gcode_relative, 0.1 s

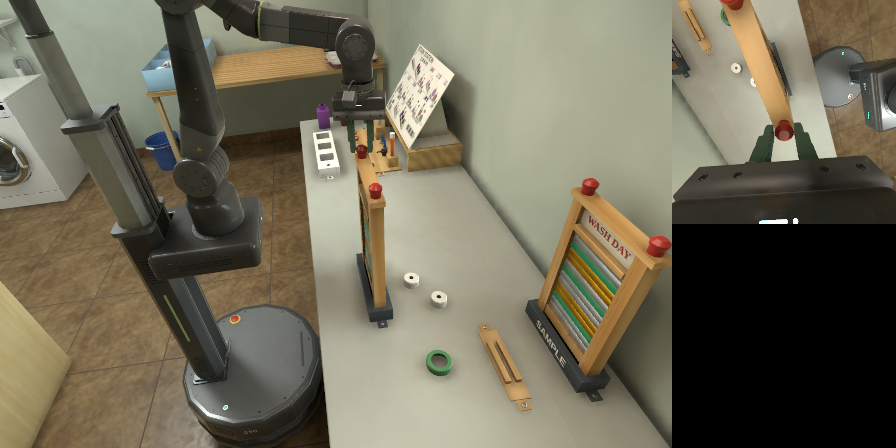R 474 -150 393, 0 0 -100, -97 26 0, 28. Base. Camera 358 -955 814, 4 78 -62, 99 -12 -9

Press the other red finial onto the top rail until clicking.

G91 G1 X-0.3 Y-0.2 Z0.1 A0.0 B0.0 C0.0 S37.3
